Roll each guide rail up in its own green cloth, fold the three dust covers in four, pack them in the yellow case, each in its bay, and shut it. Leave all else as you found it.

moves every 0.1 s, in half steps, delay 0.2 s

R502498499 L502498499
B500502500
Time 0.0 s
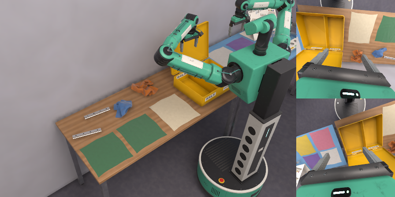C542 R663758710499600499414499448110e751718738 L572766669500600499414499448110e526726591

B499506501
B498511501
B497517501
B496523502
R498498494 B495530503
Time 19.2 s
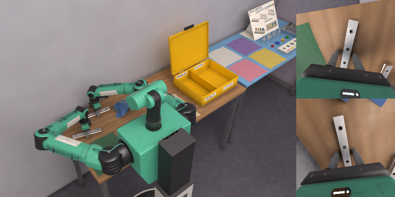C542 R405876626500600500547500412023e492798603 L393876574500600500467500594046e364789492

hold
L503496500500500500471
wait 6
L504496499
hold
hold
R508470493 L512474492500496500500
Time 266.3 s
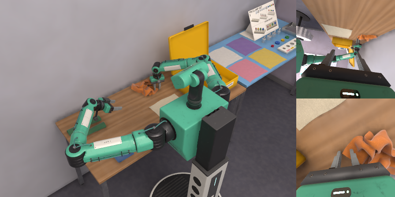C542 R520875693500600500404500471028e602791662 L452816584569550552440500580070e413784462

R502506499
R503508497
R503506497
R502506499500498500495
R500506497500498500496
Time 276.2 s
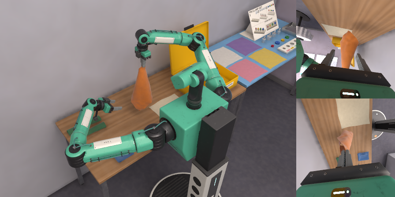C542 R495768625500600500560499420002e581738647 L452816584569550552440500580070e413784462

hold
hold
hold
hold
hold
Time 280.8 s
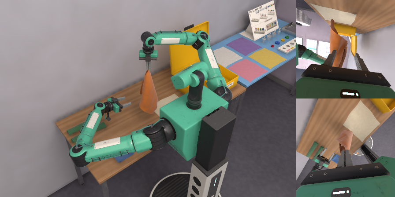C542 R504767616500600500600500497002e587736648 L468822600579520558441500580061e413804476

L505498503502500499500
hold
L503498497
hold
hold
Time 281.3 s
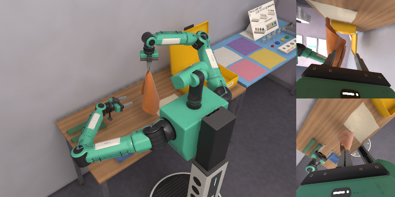C542 R505767615500600500600500503002e588736648 L469822601579517559440500580061e413807477

L504498502
R504500502
hold
hold
R504498499
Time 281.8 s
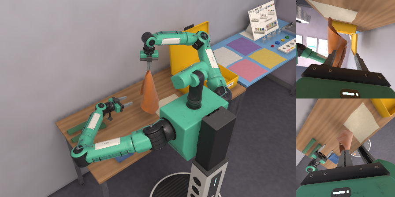C542 R505767615500600500600500503002e588737648 L469822601579517559440500580061e413807477

hold
hold
hold
hold
hold
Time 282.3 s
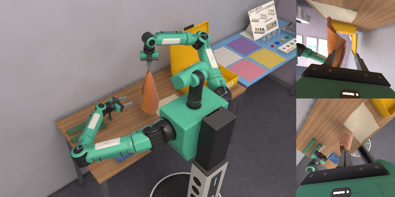C542 R505767615500600500600500503002e588737648 L469822601579518559440500580061e413807477

hold
hold
hold
hold
hold
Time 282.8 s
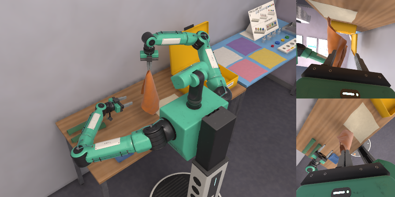C542 R505767615500600500600500503002e588737648 L469822601579518559440500580061e413807477

hold
hold
hold
hold
hold
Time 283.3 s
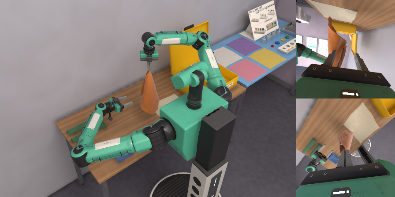C542 R505767615500600500600500503002e588737648 L469822601579518559440500580061e413807477

hold
hold
hold
hold
hold
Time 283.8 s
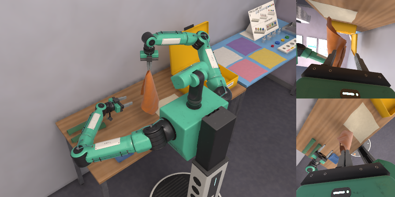C542 R505767615500600500600500503002e588737648 L469822601579518559440500580061e413807477

hold
hold
hold
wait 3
L512486511500500500492e501510513
L521476521500500500486e501516526
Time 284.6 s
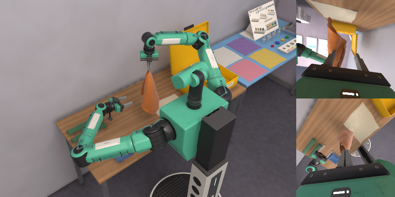C542 R505767615500600500600500503002e588737648 L469822601579518559440500580061e413807477

L524474524e502518530
L524474524500500500493e504518531
L525478523
L525480523500498500493
L524484521
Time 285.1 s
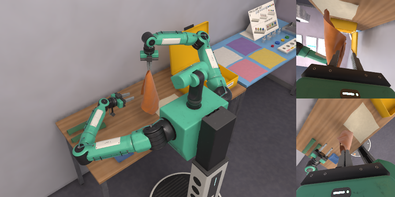C542 R505767615500600500600500503002e588737648 L475816608579518558441500580040e414810485

L524486521501500502493
L526490520
L527492519
L526494517
L527496516
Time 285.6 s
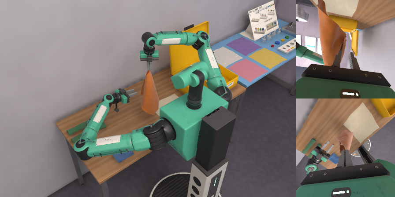C542 R505767616500600500600500503002e588737648 L481813614579518559440500580026e414810492

L527500516
L526500517e501498526
L526500517e502496530
L526498517e504500529
L527500516e504502526
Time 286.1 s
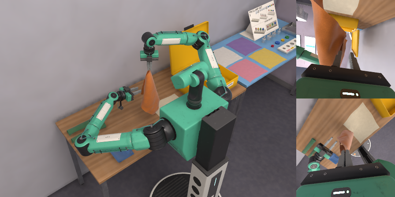C542 R505767616500600500600500503002e588737648 L489813620579518559440500580026e414809499

L525502516e504502526
L516502510
hold
hold
hold
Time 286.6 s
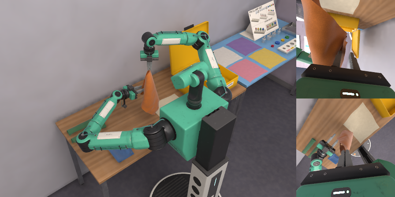C542 R505767615500600500600500503002e588737648 L493814622579518559440500580026e415809504

hold
L502504496
L499512496
L499514496
L499514496
L499516496500500497500
L499514496
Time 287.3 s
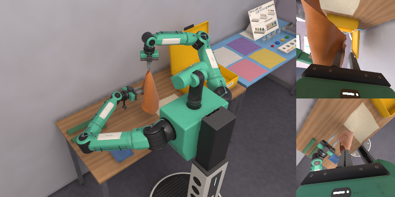C542 R505767616500600500600500503002e588737648 L492817622579518559440500580026e415812503

L500514494500500500500
L499512496
L500508497
hold
hold
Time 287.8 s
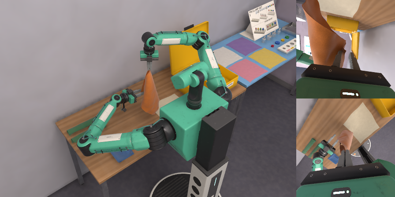C542 R505767616500600500600500503002e588737648 L491821621579517559440500580026e416815501

hold
L506498495500500500492
L508498491500500500484
L508498491
L509498492500500500491
L508498493
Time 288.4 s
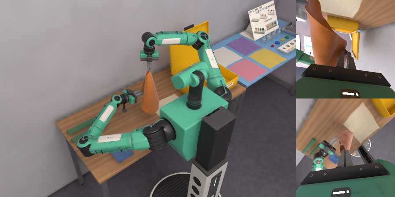C542 R505767615500600500600500503002e588737648 L492821619579517559440500580009e416815500

L505498496500500503500
Le498492504
L504498499500500500500
hold
L502498499
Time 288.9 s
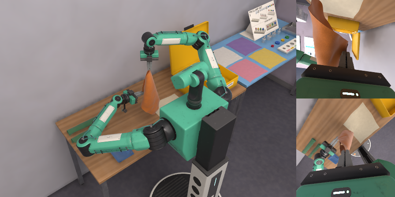C542 R505767616500600500600500503002e588737648 L493821619579518559440500580002e416814500

hold
hold
hold
hold
R511498498500488503500 L501494489494500508500
R517500498497478505500 L498490480488500516500
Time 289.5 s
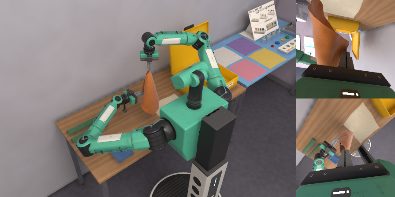C542 R505767615500600500600500504002e588737648 L493821618579518559440500580002e416814500

R521500497497476505500 L496484477486500520500
R523500499497476505500 L494486476486502520500e485426498
R521502500497476505500 L493486474486500520500
R520504498497476505500 L494484476486500520500
R521504500497476505500 L494484476485500519500
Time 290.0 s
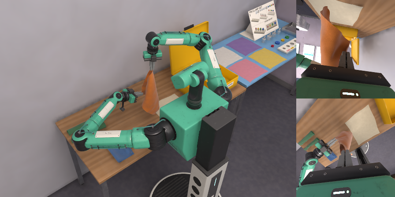C542 R510768615495600497597505525002e593741652 L491818613574538556440500580002e411795498

R521504500497476505500 L493484474483500520500
R521504503498476507500 L493482474486502520500
R523506501498476507500e525518510 L495480473486502520500
R523508501498476507500e526518509 L495480473485500519500
R523510501500476506500 L495480473485500519500
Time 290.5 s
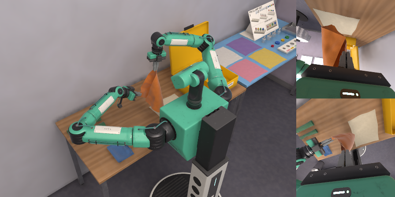C542 R515770616490599493588512546002e600746655 L488814606565559549440500580002e410780496

R520510501500476506500 L495480473486500520500
R520510501498476507500 L495476473486500520500
R520512501498476507500 L495474473486500520500e507450505
R520514501501476507500 L497474473485502519500
R518514500501476507500 L499476474485502519500
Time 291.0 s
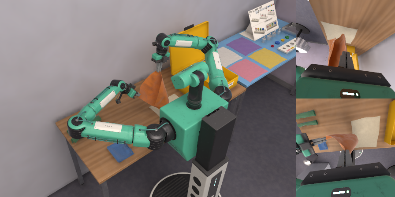C542 R520773617486598490574517565002e606753658 L486808598552576540440499580002e411767496

R517514498498478507500 L497474476486500520500
R514516498499478508500 L499474474486500520500
R513514497501476507500 L500474476485500519500
R514514498501476507500 L501474477485500519500
R513516497502476509500e520522504 L501472477486500520500
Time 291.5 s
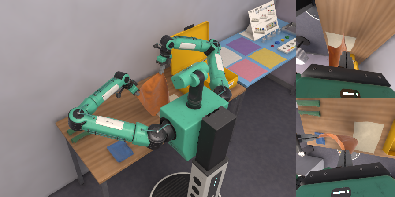C542 R524778617481597486554522581002e612760660 L485800591535590526440500580002e414756499

R512516495501476510500e521520503 L504472478486500520500
R510514494499476508500 L504474478485500519500
R510512494501478507500 L504476480486500518500e521456521
R509512495502478509500 L504476480486500518500
R509512492504478510500 L504476480485500519500
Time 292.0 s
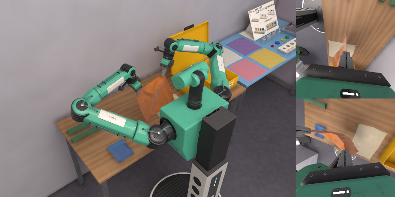C542 R527782616477596483535524591002e617765661 L485794586520597515440500580002e419744504

R509512492502476509500 L504476480486500520500
R508510493502476509500 L507478481486500520500
R506510492502478509500 L505480482486500518500
R505506493501488507500 L502488487491500511500
hold
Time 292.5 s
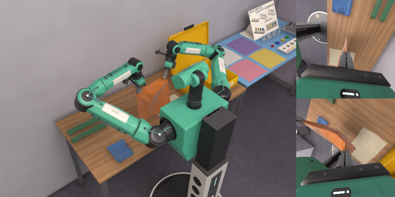C542 R529786615473594480512524596002e620771661 L486788581502600501440500580002e425734510

hold
hold
hold
hold
R499498496
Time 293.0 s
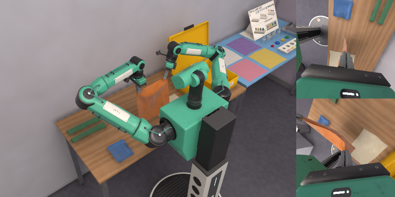C542 R529786614472594479511524596002e621772661 L486787581500600500440500580002e426733510

L500500497
hold
hold
hold
L500498497
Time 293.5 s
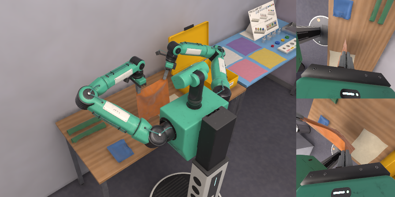C542 R528786614472594479511524596002e621771661 L486787581500600500440500580002e426733510

R504498499 L499498496
R506498500 L496498495
R507498502 L495498494
R507498502502500499500 L496498493
R507498502 L496498493
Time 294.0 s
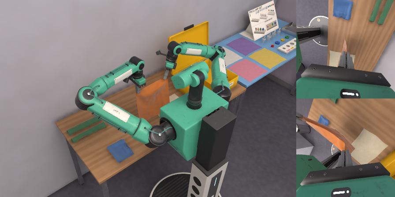C542 R529786615472594479511524596002e622772661 L485787580500600500440500580002e425733509

R506498500 L496498495
R506498500 L496498495
R507498502 L495498494
R500498497 L502498499
hold
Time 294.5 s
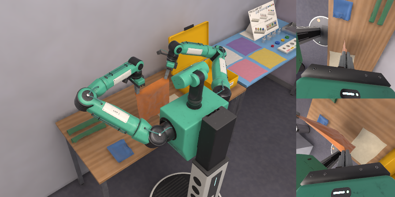C542 R531786616472594480511524596002e623772661 L484787579501600500440500580002e425734508

hold
hold
hold
hold
hold
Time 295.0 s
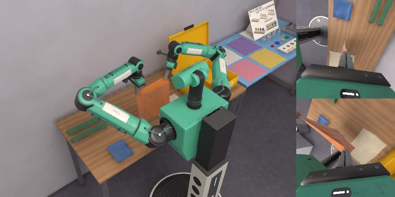C542 R530786615473594480511524596002e622772661 L484787580500600500440500580002e425734508

B499501500
B493505500
B482513500
L501496489501500502500 B470522501
R500492484502498499500 B461528501
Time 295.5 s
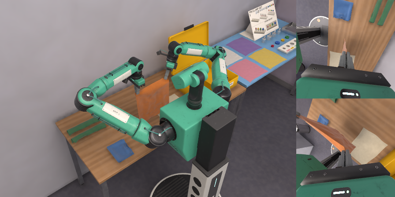C542 R530787610472594479511525596002e623772656 L485788575500600499440501580002e425734504

R499494487 B457531501
B459530501
B466525501
B477517501
B489508501
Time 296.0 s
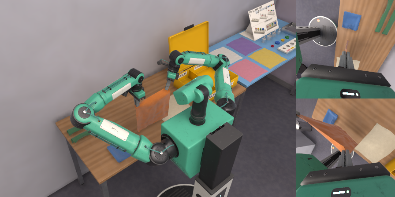C542 R530785583473594480510524597002e622772630 L484787547500600501440499580002e425734476

hold
L504500505
hold
hold
hold
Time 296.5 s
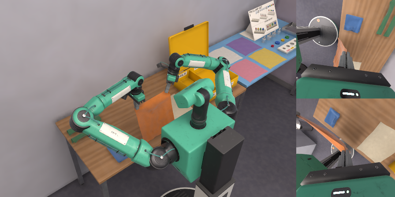C542 R530786581473594479510525596002e622772627 L484788546500600500440500580002e426734473

hold
hold
hold
hold
hold
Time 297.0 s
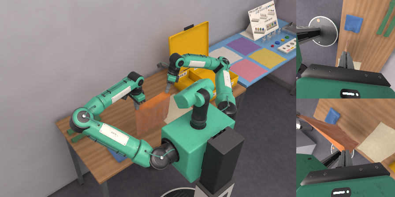C542 R530786581473594479510524597002e622772627 L484787545500600500440500580002e426734473

hold
R514500480496506493500 L515500481495500497500
R526502463490512485500 L528502465491500492500
R530504458488514484500 L531506459489500491500
R528508456488514484500 L531508459486500491500
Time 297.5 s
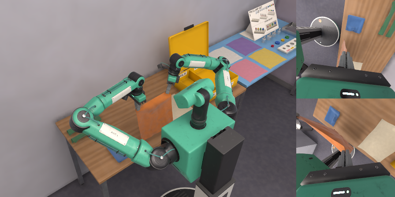C542 R533786577477595477516527595002e621771627 L487788541502600497439504580002e425734473

R527512461488512484500 L529510464486500491500e498504504
R526514463488514484500 L529514466486502491500e497504503
R523514466488514484500 L526516469488502489500
R522516467488514484500e500502500 L523516469488500489500
R517518471487514482500e503500500 L519518473486500491500
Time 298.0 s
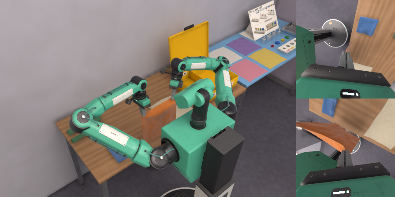C542 R540790567488594469533533588002e621771627 L495791532511598485441519579002e425736473

R516518475487514482500e501508502 L517520477488500492500
R514520482488514484500e501512502 L515520484489500491500
R511522485490512485500 L511520488489500491500
R506524489494510490500 L506524489492500494500
R503528495 L505530493
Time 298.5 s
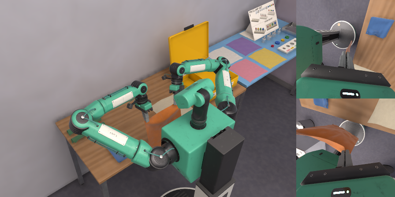C542 R544796561499591459549536579002e622772627 L499797527520595474443533576002e423740476

R505534496500504500500 L502534496
R503540495500504500500 L502540496
R502544496502504499500 L502546496e495518510
R503548497500504497500 L503548497e496518511
R503552497 L503550497e493526514
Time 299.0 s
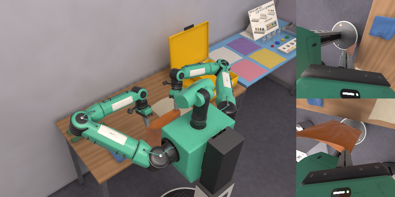C542 R544806560499591458554536576002e623778627 L500808526520594473444534575002e421745478

R502554496500504500500 L503554497e493526514
R502554496 L500556497e493526514
R503552497502504499500 L500552497e493530514
R502552496500504497500 L502552499e495530515
R500552497 L500552497e496526514
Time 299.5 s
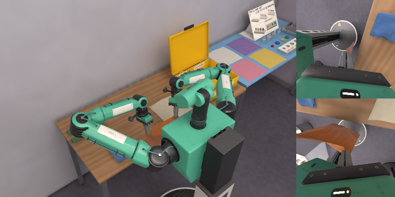C542 R545822560499591458557535574002e625786627 L500823525521594472444534575002e420752482

R500550500500502500500 L500550500e499522514
R498548501 L498550501
R498550504502502499500 L495550504
R495552507e500522497 L494550505
R492552507500502500500e500520497 L494552508
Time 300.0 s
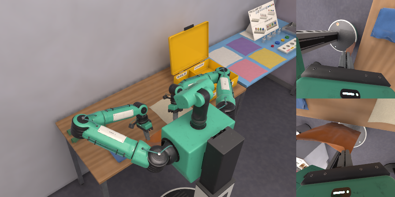C542 R544836561499591458559534573002e626793626 L500838526520594472444534575002e419759486

R492550509500504500500 L491552511
R491548514 L491550514
R489544512 L491542514
R494526505 L492524507
L499506498
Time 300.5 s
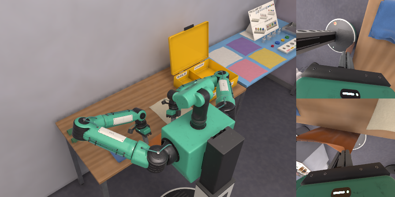C542 R542851564499591458560534572002e626800625 L497852530520594472444534575002e419768490

R502498499
L502498499
hold
R495510504500502497500 L495512504
R489526512 L489528512
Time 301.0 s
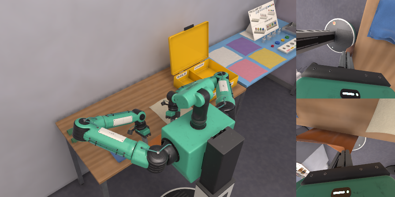C542 R541852564499591458560534572002e627800625 L497853530520594473444534575002e419768490

R485534519502504499500 L486534520e503516513
R483534523 L484534522501500502500
R481532527501504502500 L480532526
R477530531503504500500e486506499 L475530532504500502500
R474530534e482506500 L472528535
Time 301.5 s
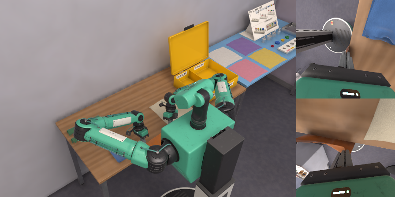C542 R537860570499591458563533571002e625804625 L493862536520594473444534575002e419773492

R471526536503504500500e479506500 L471524536
R471520539 L471520539501500502500
R471514539503504500500 L471514539503500503500
R471510539504502502500 L471510539503500503500
R471506539 L469506538505500503500
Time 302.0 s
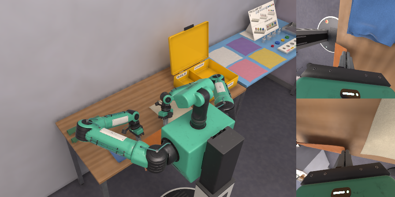C542 R529867581498592460565532569002e619806625 L485869547519595475443532576002e420777496

R472504538504502502500 L471504539505500503500
R471504536505502503500 L471504539e506498513
R471504539505500503500 L471504539503500503500
R469504541504500505500 L471502539505500503500
R469504541504500505500e474496501 L471502539505500503500
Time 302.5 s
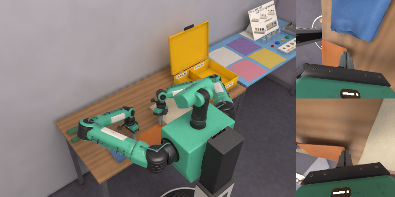C542 R521869592496593463564531570002e614806625 L476870558517596477443528577002e422778499

R469504541504500502500 L469502541505500503500
R469502541504500502500 L469502541504500505500
R469502541505500503500 L469502541504500505500
R469502543505500503500 L468502542
R468500542505502503500 L468502542504500502500e512508519
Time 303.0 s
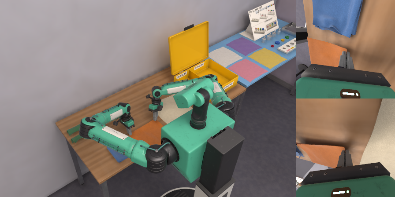C542 R512871604493594466563530571002e607806625 L467872570514597481442523578002e424780503

R468500542505502503500 L466500543505500503500e513504521
R468500542505500503500 L466500543505500503500e514504522
R467500545 L467500545504500505500
R467502545503500503500 L466500543504500505500
R466502546505500503500 L467500545505500503500
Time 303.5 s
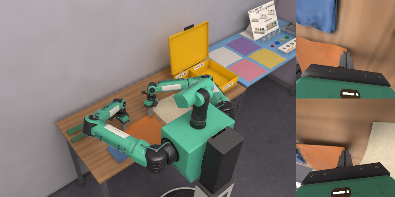C542 R502871617491595470563529572002e599806625 L458872582512598484441519579002e428781508

R466500546505500503500e461494495 L465500545505500503500
R465498545505500503500 L465498545504500505500
R466498546505502503500 L466498546504500505500
R477498531 L477498531
R491498511 L491498511
